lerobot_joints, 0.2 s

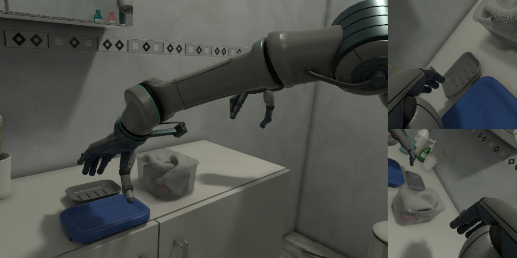R joints 127 24 74 105 -83 -58 75, 522 107 994, 18 11 -98, 82 53 21, 70, tips 15 5 122, 21 90 123, 4 90 123, -13 91 120, -28 91 104. L joints 150 48 1 79 -29 -35 -18, 612 492 882, 3 18 -98, -98 18 0, 93, tips 15 29 112, 21 -122 107, 4 -124 110, -13 -124 107, -30 -119 84. Torso joints 676. Camera 107 865 1167, 60 -76 -24, -77 -63 6
{"right_j1.pos": 127.2, "right_j2.pos": 23.7, "right_j3.pos": 73.9, "right_j4.pos": 105.1, "right_j5.pos": -82.7, "right_j6.pos": -58.3, "right_j7.pos": 74.8, "right_grip.pos": 75, "right_thumb_x.pos": 15.3, "right_thumb_y.pos": 5.2, "right_thumb_z.pos": 122.3, "right_index_x.pos": 20.7, "right_index_y.pos": 89.8, "right_index_z.pos": 122.6, "right_middle_x.pos": 4.0, "right_middle_y.pos": 90.3, "right_middle_z.pos": 122.8, "right_ring_x.pos": -12.7, "right_ring_y.pos": 90.5, "right_ring_z.pos": 119.6, "right_little_x.pos": -28.3, "right_little_y.pos": 90.8, "right_little_z.pos": 103.7, "left_j1.pos": 149.9, "left_j2.pos": 48.2, "left_j3.pos": 0.5, "left_j4.pos": 79.1, "left_j5.pos": -29.4, "left_j6.pos": -34.6, "left_j7.pos": -17.7, "left_grip.pos": 100, "left_thumb_x.pos": 14.6, "left_thumb_y.pos": 29.2, "left_thumb_z.pos": 112.3, "left_index_x.pos": 21.3, "left_index_y.pos": -122.3, "left_index_z.pos": 106.7, "left_middle_x.pos": 3.9, "left_middle_y.pos": -124.2, "left_middle_z.pos": 110.2, "left_ring_x.pos": -12.6, "left_ring_y.pos": -124.0, "left_ring_z.pos": 107.1, "left_little_x.pos": -30.0, "left_little_y.pos": -118.8, "left_little_z.pos": 83.5, "t1.pos": 676.1}

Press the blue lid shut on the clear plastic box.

{"right_j1.pos": 127.2, "right_j2.pos": 23.8, "right_j3.pos": 73.9, "right_j4.pos": 105.1, "right_j5.pos": -82.7, "right_j6.pos": -58.3, "right_j7.pos": 74.8, "right_grip.pos": 75, "right_thumb_x.pos": 15.4, "right_thumb_y.pos": 4.8, "right_thumb_z.pos": 122.6, "right_index_x.pos": 20.7, "right_index_y.pos": 90.0, "right_index_z.pos": 122.8, "right_middle_x.pos": 4.1, "right_middle_y.pos": 90.3, "right_middle_z.pos": 122.6, "right_ring_x.pos": -12.6, "right_ring_y.pos": 90.7, "right_ring_z.pos": 119.6, "right_little_x.pos": -28.2, "right_little_y.pos": 90.9, "right_little_z.pos": 103.3, "left_j1.pos": 145.7, "left_j2.pos": 48.0, "left_j3.pos": 0.9, "left_j4.pos": 78.5, "left_j5.pos": -31.1, "left_j6.pos": -30.1, "left_j7.pos": -19.1, "left_grip.pos": 100, "left_thumb_x.pos": 14.6, "left_thumb_y.pos": 27.2, "left_thumb_z.pos": 113.3, "left_index_x.pos": 21.3, "left_index_y.pos": -119.3, "left_index_z.pos": 108.7, "left_middle_x.pos": 3.9, "left_middle_y.pos": -121.3, "left_middle_z.pos": 112.2, "left_ring_x.pos": -12.6, "left_ring_y.pos": -122.0, "left_ring_z.pos": 109.0, "left_little_x.pos": -29.0, "left_little_y.pos": -115.8, "left_little_z.pos": 86.5, "t1.pos": 676.2}
